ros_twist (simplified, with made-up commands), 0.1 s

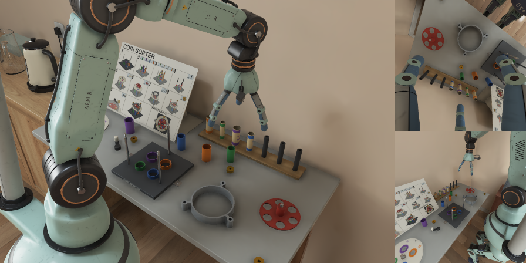R 401 -166 310, 0 0 -100, 0 100 0, 142, tips 0 -82 147, 71 41 147, -71 41 147. Base. Camera -309 -558 847, 64 48 -59, 61 -79 1

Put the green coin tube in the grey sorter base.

twist: {linear: {x: 0.042, y: 0.023, z: -0.061}, angular: {x: 0.00, y: 0.00, z: 0.00}}
gripper: {position: 0.142}
thumb: {thumb_x: 0.000, thumb_y: 0.020, thumb_z: 0.000}
index: {index_x: -0.020, index_y: -0.010, index_z: 0.000}
middle: {middle_x: 0.020, middle_y: -0.010, middle_z: 0.000}
cmd_vel: {linear: {x: 0.000, y: 0.000}, angular: {z: 0.00}}
